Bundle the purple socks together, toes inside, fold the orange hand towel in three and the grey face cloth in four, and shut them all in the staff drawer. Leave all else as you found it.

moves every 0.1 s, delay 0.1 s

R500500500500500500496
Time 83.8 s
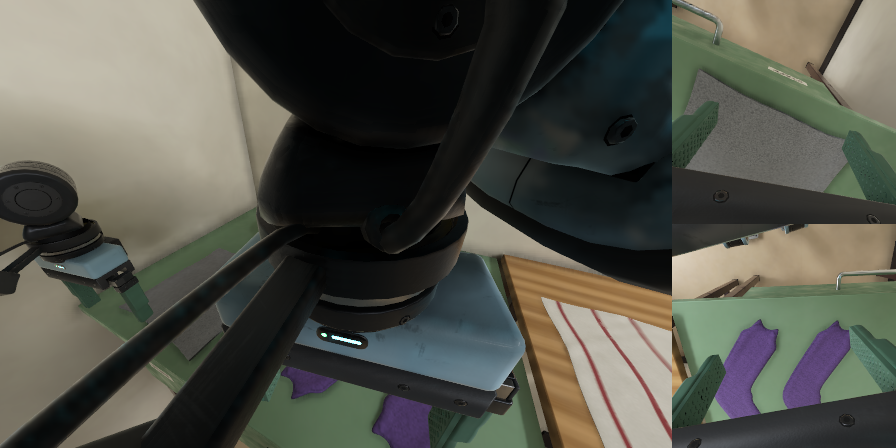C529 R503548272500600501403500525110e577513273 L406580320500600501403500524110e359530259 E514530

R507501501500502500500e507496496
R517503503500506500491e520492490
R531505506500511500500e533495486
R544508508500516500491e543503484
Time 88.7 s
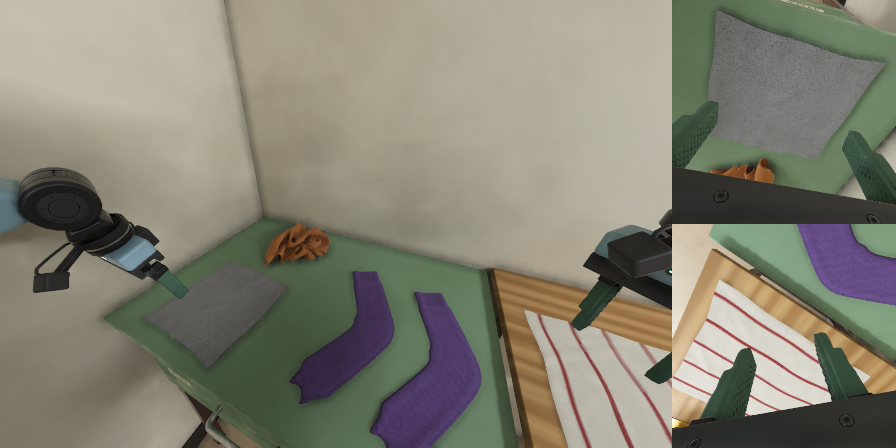C529 R582563291500600500464500593052e631542243 L415581340512595530411497545110e363523262 E514530

L515493520516512497500e499499497
L516490520517513497500e499499497
L517488520518514497500e499499497
L518487519519514497500e499500497
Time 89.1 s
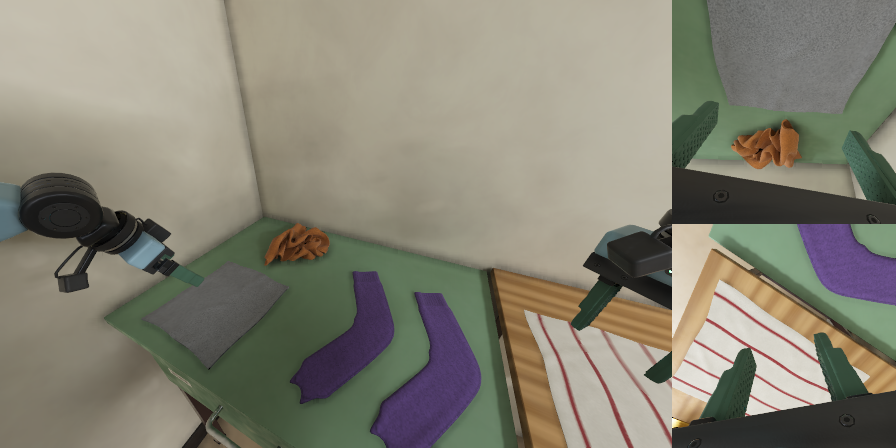C529 R582563291500600500464500593052e631542243 L421578349523585548420488559110e363522261 E514530

L520483517521515498500e499500497
L522481514522516498500e499499496
L522478512523517498500e499499496
L522474510525518499500e498501496
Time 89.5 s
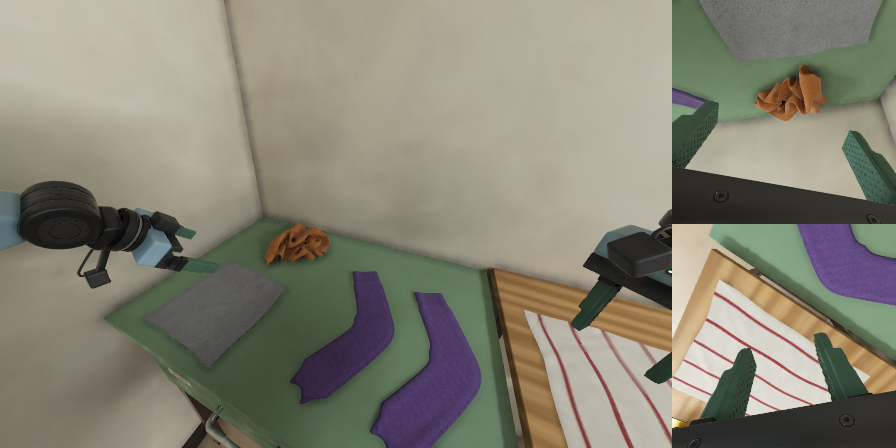C529 R582563291500600500464500593052e631542243 L430570355538566565435469570110e362521259 E514530

L521469508527518499500e497504495
L519463505531518500500e495509493
L515456502536517501500e491518491
L512451498539517502500
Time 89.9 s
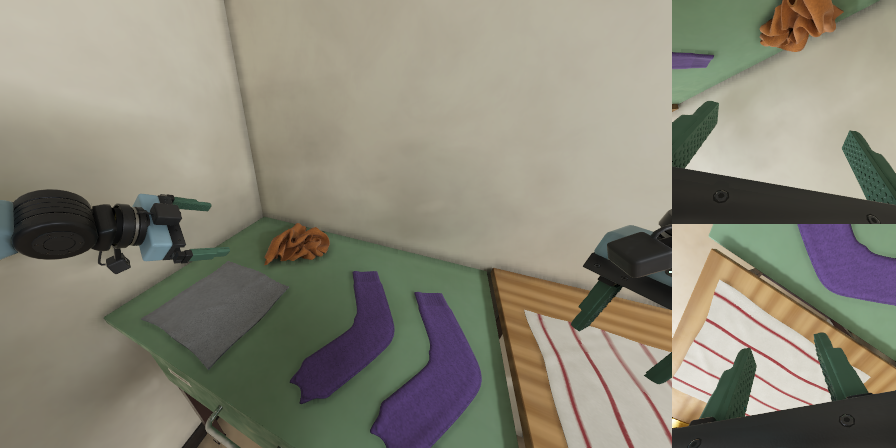C529 R582563291500600500464500593052e631541243 L439555358557535574454439565110e360524256 E514530

L511454493539516503500
L513458488539516503500
L517462481538516504500
L521467474538516505500e497528505
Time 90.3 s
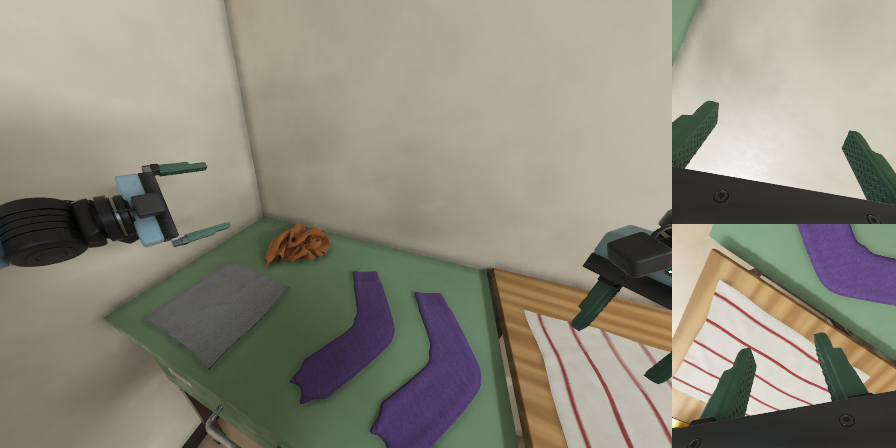C529 R582563291500600500464500593052e631542243 L444536354574496567470409528110e357536255 E514530

L524472468538517506500e499529509
L526479464538518507500e500527513
L527487460538518508500
L528494456538518508500
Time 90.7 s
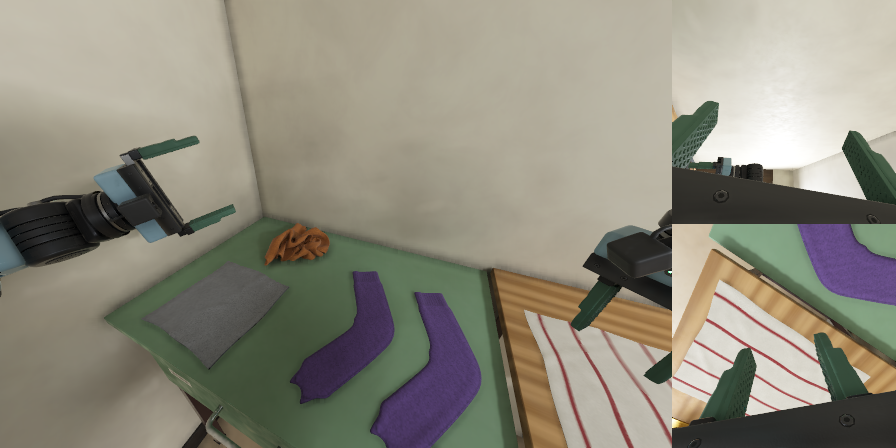C529 R582563291500600500464500593052e631542243 L455526339589475537481404480110e357547260 E514530

L528501454538519509500e507520520
L527508455537520510500e509516522
L525514456536520510500e511509524
L523522458535520511500e512507524
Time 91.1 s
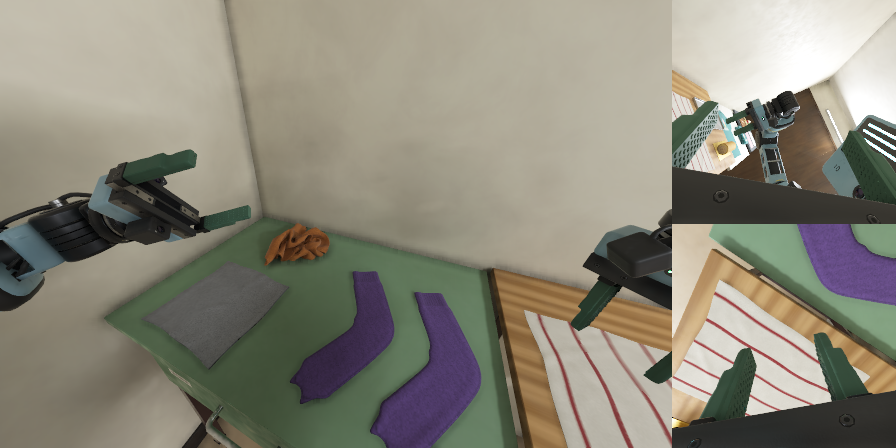C529 R582563291500600500464500593052e631542243 L467528320598479496481426435110e361554269 E514530

L519526462535520512500e513505524
L515530468534520513500e513501524
L511534473533520514500e514497524
L507535479532520515500e514496523
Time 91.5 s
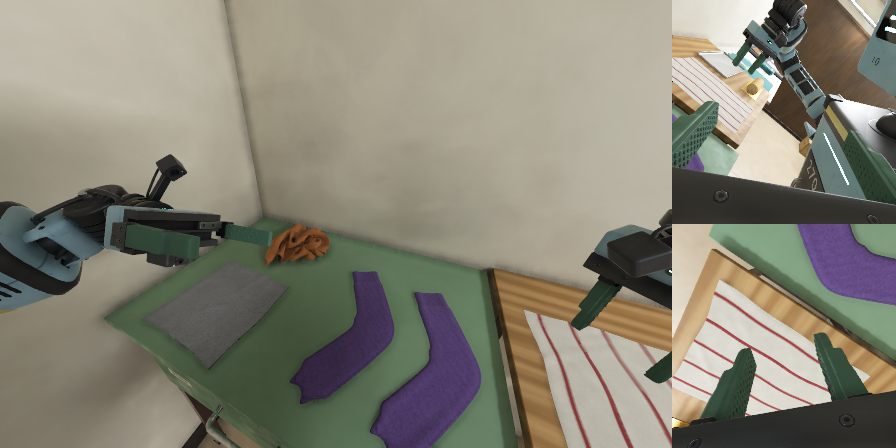C529 R582562291500600500464500593052e631542243 L475539304592508462468463413110e367554279 E514530

L502534486530519515500e514492521
L499535492529518516500e516490521
L496533498528518516500e515487519
L493529503526517516500e514486517
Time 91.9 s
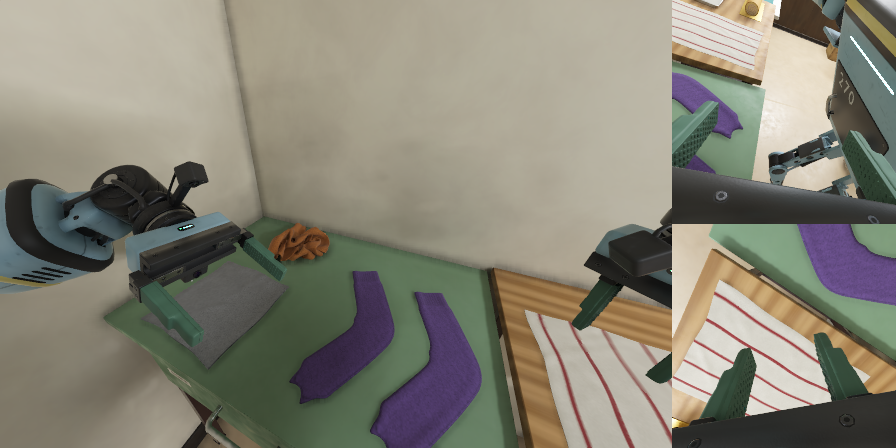C529 R582562291500600500464500593052e631541243 L475555299573548451448493415110e373550288 E514530

L491525508524515517500e514487516
L489521512523513517500e514484514
L487517515522512516500e512484511
L486513517520511516500e512484510
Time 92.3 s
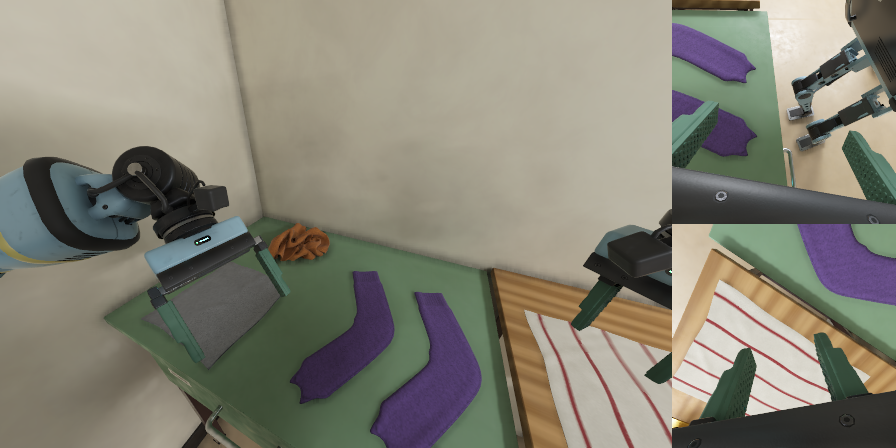C529 R582563291500600500464500593052e631542243 L471565303548579461431506428110e379544293 E514530

L487509518518510515500e512484509
L487505518516508515500e510484508
L487503517515507514500e510486506
L488500516513506512500e507488504
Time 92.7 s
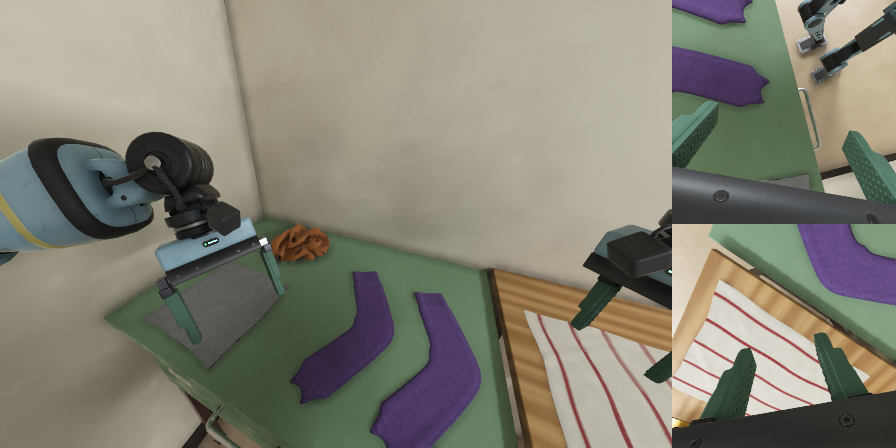C529 R582563291500600500464500593052e631542243 L465569310523595478420506440110e384538297 E514530

L489498515512505511500e507487503
L491497513510504510500e507488503
L492497511508503508500e505492502
L493497509506502507500e503493501
